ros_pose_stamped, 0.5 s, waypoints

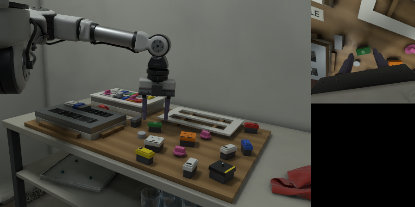R 686 -10 69, 0 1 -100, 65 -76 -1, 57. Base. Camera 70 -532 339, 73 62 -27, 66 -75 5
pose: {position: {x: 0.6861, y: -0.0099, z: 0.0692}, orientation: {x: -0.939, y: -0.345, z: 0.001, w: 0.004}}
gripper: {position: 0.0566}
base: {forward: 0.0000, left: 0.0000, turn_left: 0.000}

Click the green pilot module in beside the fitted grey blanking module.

pose: {position: {x: 0.6862, y: -0.0094, z: 0.0511}, orientation: {x: -0.939, y: -0.343, z: 0.004, w: 0.001}}
gripper: {position: 0.0166}
base: {forward: 0.0002, left: 0.0000, turn_left: 0.000}
